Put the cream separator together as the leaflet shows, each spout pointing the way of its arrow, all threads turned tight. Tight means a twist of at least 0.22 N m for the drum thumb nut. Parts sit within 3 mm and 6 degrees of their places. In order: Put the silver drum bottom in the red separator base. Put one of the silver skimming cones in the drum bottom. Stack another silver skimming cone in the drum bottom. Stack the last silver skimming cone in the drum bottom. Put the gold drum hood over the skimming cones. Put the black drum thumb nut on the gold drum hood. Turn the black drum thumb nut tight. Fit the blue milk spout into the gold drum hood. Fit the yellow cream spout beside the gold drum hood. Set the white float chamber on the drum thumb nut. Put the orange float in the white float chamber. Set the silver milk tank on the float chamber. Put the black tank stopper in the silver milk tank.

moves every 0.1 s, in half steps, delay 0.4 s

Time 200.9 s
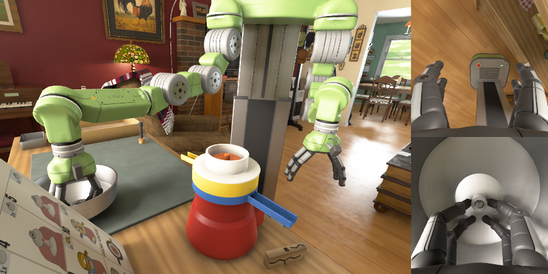C520 R425587358500600500571500571026t518479647i518521647m482510647r482486647e474519417 L587579388500600500401500515126t518574647i518426647m482426647r482574647e616541455

Rt500506498i500492498m500492496r500507497
Rt500517494i500477491m500477487r500521488
Rt500526487i500464481m500465475r500533477
Rt500528486i500462478m500463472r500535474
Ri500461478m500463473r500535475
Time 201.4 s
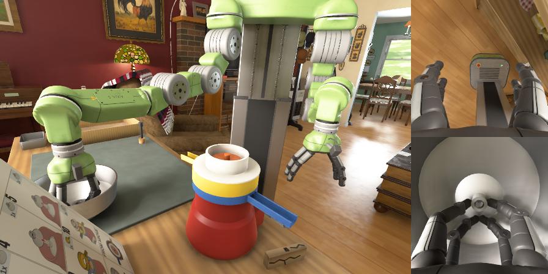C520 R425587358500600500571500571023t518480647i518520647m482505647r482493647e474519417 L587579388500600500401500515126t518574647i518426647m482426647r482574647e616541455

hold
hold
hold
hold
R502494504502500501500
hold
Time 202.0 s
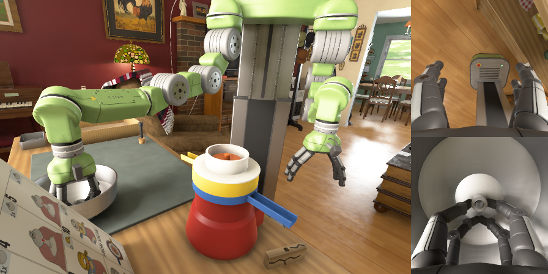C520 R425587358500600500571500571020t518483646i518518646m482504646r482494646e474519417 L587579388500600500401500515126t518574647i518426647m482426647r482574647e616541455

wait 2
R503494502 L502496501
R503486502e500492500 L502488501e499490497
R502474501e499478497 L502478504e500478500
R502462501e499466497 L502466504e498468499
R503452502e500460500 L502456501e499460497
